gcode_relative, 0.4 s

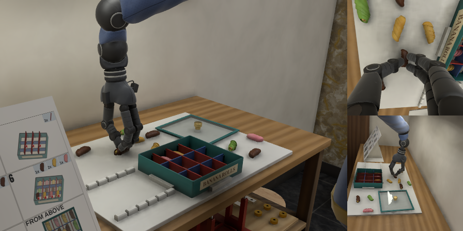R 819 -1 45, -14 -2 -99, -98 -10 14, 4, tips 0 -14 176, 15 13 178, -15 13 178. Base. Camera -30 718 533, 63 -69 -34, -72 -69 5

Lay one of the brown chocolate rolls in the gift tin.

G91 G1 X-0.4 Y-0.6 Z0.3 A0.0 B0.0 C0.0 S0.0
M100 (thumb) 0.0 4.8 -0.9
M100 (index) 0.0 -6.8 0.2
M100 (middle) 0.0 -6.8 0.2
